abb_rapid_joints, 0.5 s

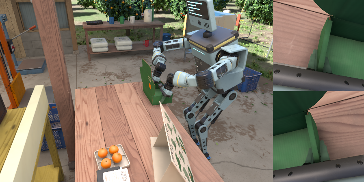R joints 103 31 -103 107 47 -72 87, 523 -111 26, 43 0 -90, 1 -100 0, 10. L joints 109 33 -110 110 51 -68 89, 514 134 24, 41 1 -91, 1 -100 -1, 9. Torso joints 416. Base. Camera 1030 1335 835, -22 -85 -48, -97 25 0
T_ROB_R: MoveAbsJ [103.5,30.6,-102.8,107.3,47.4,-72.5,87.0], vmax, fine, tool0;
T_ROB_R: g_MoveTo 9.9;
T_ROB_L: MoveAbsJ [108.8,33.0,-109.6,109.5,50.5,-68.4,89.4], vmax, fine, tool0;
T_ROB_L: g_MoveTo 9.0;
Set_torso [416.3];
Set_base [0.0,0.0,0.0];

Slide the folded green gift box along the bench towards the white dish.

T_ROB_R: MoveAbsJ [101.5,29.6,-103.6,105.3,45.3,-71.6,87.7], vmax, fine, tool0;
T_ROB_R: g_MoveTo 8.5;
T_ROB_L: MoveAbsJ [108.5,32.8,-109.9,109.4,49.2,-68.5,90.4], vmax, fine, tool0;
T_ROB_L: g_MoveTo 0.0;
Set_torso [415.3];
Set_base [0.1,0.0,0.0];
